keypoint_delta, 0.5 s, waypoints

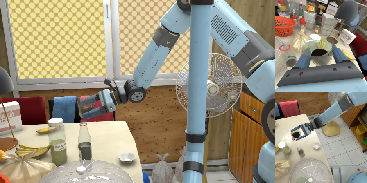R -226 375 1069, -94 31 -13, -26 -41 87, 70. Camera 593, 0 27 96, 100 2 0

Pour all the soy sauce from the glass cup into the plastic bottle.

R492495464485502549503471511
